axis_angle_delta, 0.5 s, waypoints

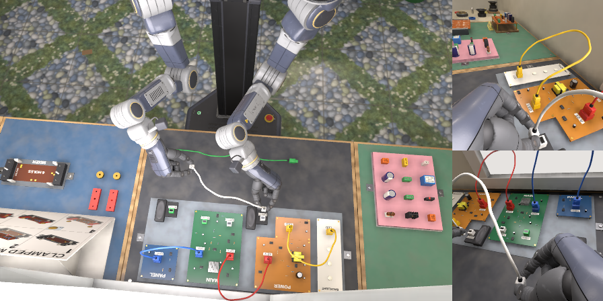R 447 -94 115, -19 67 -72, 97 1 -25, 1, tips 17 35 124, 18 58 126, 6 45 62, -10 43 56, -22 42 51. L 535 139 69, 65 0 -76, -6 -100 -5, 2, tips 15 -33 124, 16 -57 126, 7 -44 64, -10 -42 58, -22 -41 52. Base. Camera 789 63 1092, -38 -5 -92, -9 100 -1

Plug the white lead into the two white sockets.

right position: 0.0 0.0 0.0; gripper: 0.0; thumb: 0.2 1.6 -0.5; index: 0.2 -1.7 -0.6; middle: 0.0 0.0 0.0; ring: 0.0 0.0 0.0; little: 0.0 0.0 0.0
left position: 1.5 -0.1 -0.7; rotation: -0.59 -0.61 0.53 3.8; gripper: 0.0; thumb: 0.1 -0.8 -0.2; index: 0.2 0.8 -0.3; middle: 0.0 -0.1 -0.1; ring: -0.1 -0.1 -0.1; little: 0.0 0.0 -0.1
base: 0.0 0.0 0.0
